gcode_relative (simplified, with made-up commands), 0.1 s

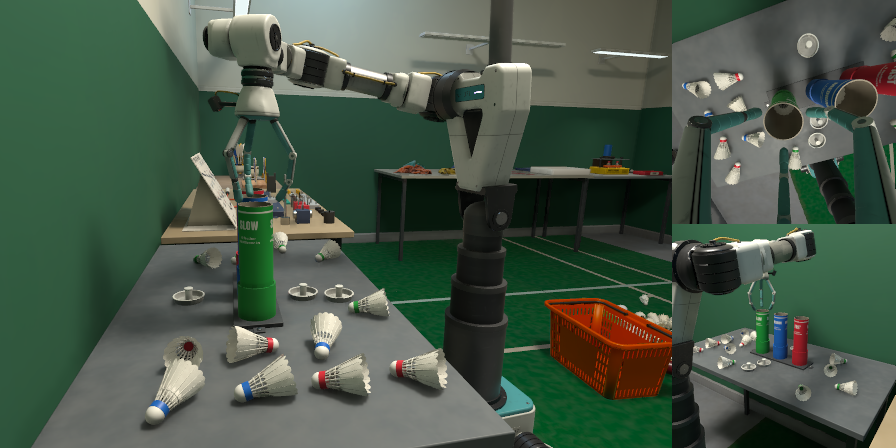R 598 81 260, 3 -1 -100, -77 -63 -2, 77, tips 0 -45 200, 39 22 200, -39 22 200. Base. Camera 699 935 374, -29 -94 -20, -96 29 2

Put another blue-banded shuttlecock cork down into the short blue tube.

G91 G1 X-7.3 Y13.2 Z3.1 A1.1 B-0.9 C1.1 S77.0
